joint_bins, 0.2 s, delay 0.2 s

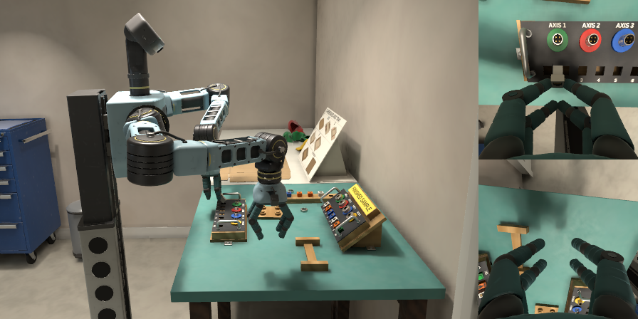R joints 104 93 -109 122 87 -86 -145, 364 -390 112, 0 0 -100, -99 11 0, 38, tips 18 -27 131, 19 27 131, -19 26 131, -19 -26 131. L joints 97 19 -109 131 -101 75 12, 270 18 72, 7 0 -100, -21 -98 -1, 13, tips 19 14 131, 19 -16 131, -19 -7 128, -19 6 128. Torso joints 722. Base. Camera 115 -1324 561, 18 95 -26, 98 -19 -3

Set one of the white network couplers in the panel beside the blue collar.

128 128 128 128 128 128 128 86 128 128 128 128 128 128 128 128 128 128 128 128 112 102 136 73 164 149 97 0 128 128 128 128 127 128 128 126 129 128 129 129 128 128 128 128
